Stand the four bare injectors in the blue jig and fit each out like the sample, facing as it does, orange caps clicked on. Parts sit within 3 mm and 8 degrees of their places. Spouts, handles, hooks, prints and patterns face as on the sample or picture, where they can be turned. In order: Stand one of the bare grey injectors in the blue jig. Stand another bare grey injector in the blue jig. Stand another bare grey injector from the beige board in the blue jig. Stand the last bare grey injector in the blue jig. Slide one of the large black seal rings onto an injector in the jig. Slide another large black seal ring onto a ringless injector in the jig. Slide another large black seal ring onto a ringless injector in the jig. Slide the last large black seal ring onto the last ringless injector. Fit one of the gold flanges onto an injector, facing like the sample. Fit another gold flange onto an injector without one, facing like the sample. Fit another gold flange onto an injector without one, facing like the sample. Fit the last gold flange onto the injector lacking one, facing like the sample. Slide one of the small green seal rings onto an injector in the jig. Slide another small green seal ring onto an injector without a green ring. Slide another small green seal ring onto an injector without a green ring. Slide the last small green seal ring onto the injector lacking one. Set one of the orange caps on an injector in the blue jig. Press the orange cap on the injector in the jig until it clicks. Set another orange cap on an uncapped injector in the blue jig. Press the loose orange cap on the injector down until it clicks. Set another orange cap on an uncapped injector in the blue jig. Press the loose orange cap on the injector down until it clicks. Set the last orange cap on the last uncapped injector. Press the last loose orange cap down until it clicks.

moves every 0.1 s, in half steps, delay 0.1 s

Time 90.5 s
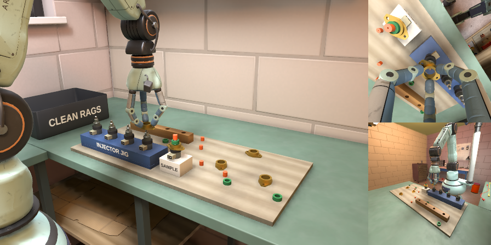C519 R472567445500600500404500527025t500479646i518510646m483510646e438449387

hold
R499502501500502500500
R499508501500504500500
R499510501501504499500m504496498
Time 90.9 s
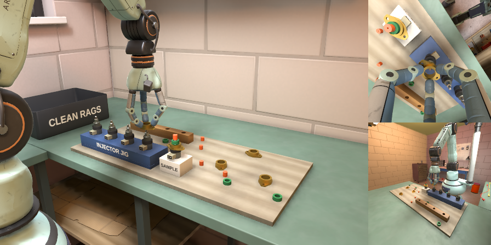C519 R472568445500600499404500528025t500479646i518510646m483510646e439449387

R499510501501504499500
R500510500
R500512500
R500512500t500503499i496498499m503498499
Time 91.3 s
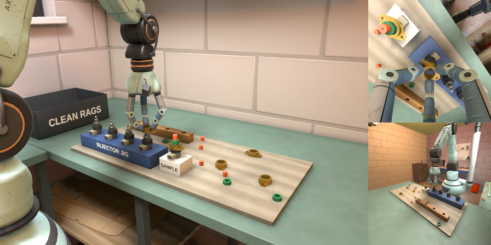C519 R472570446500600500405500530025t500479646i518510646m483509646e439450388

R500510500
R500510500
R500510500
R500512500
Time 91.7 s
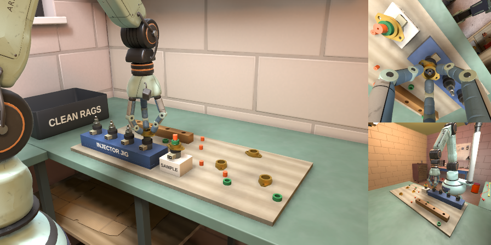C519 R472573446500600500405500530025t500479646i518510647m482509647e440450390

R500512500
R500510500
R500510500
R500512500
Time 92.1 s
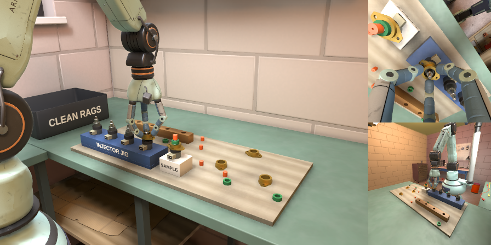C519 R472575446500600500405500530025t500479646i518510647m482509647e441451391

R500512500
R500510500
R500500500
Ri496497498m505498498
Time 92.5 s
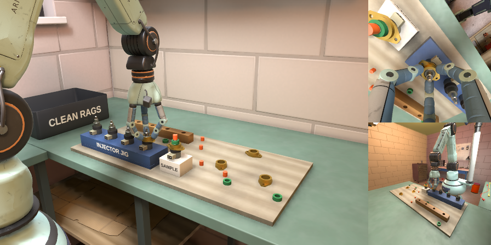C519 R472577446500600500405500530025t500479646i518510647m482509647e442452392

Rt500504499
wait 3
Rt500503499m504498499
Rt500501499i498499499m502499499
Rt500499500i501500500m499500500
Rt500497500i502501500m498501500
Rt500496500i504502500m496502500
Rt500494500i506503500m494504500
Ri504503500
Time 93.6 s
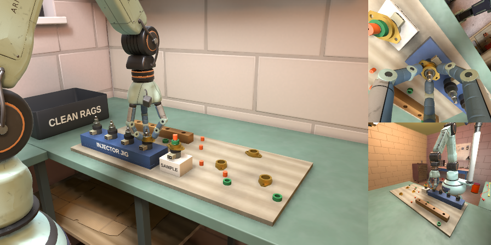C519 R472577446500600500405500530030t500476647i520511646m480511647e442452392

hold
Rm499501500
R506486500500502500500
R511466498500506500500
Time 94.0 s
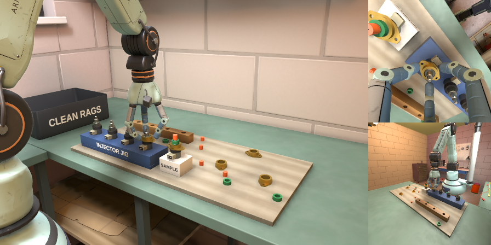C519 R472577446500600500405500530040t500472647i524514647m476514647e442452392

R530462491499514501500
R551472488499524501500
R566486489500530500500
R570500487500534500500
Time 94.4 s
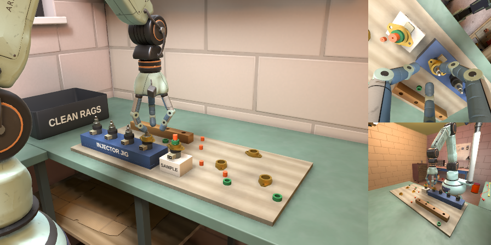C519 R479570444500600500409500541040t500472647i524514647m476514647e441451389

R570510484500534500500
R571516486499534499500
R570518487499532499500
R569520486501532499500
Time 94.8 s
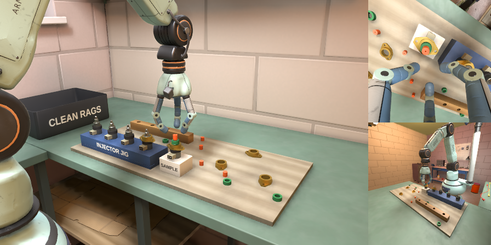C519 R494571441499600500422500563040t500472647i524514647m476514647e448454392

R569520486501532499500
R569522486499532499500
R569524486499532499500
R569526486500532497500
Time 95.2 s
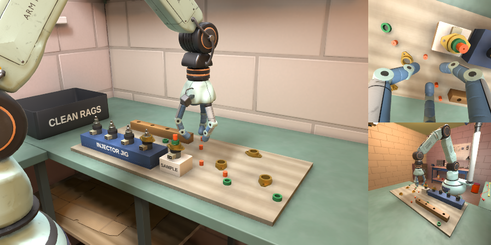C519 R510576438499600500440500580040t500472647i524514647m476514647e457459394

R557526488500526497500
R543526490500520500500
R526518495500512500500
R510508499
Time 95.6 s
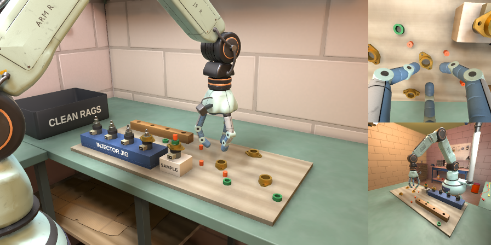C519 R522582435499600500457500590040t500472647i524514647m476514647e466465397

hold
hold
R499518499
R500536497
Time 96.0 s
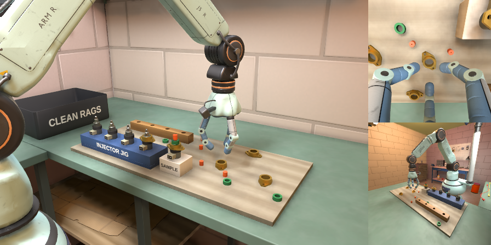C519 R524583435500600500459500591040t500472647i524514647m476514647e467466397

R501542499
R500536500
R500526500
R500516500
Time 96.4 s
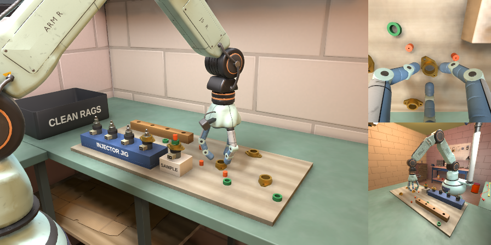C519 R524590435500600500459500591040t500472647i524514647m476514647e470469399

R500510500
hold
hold
hold
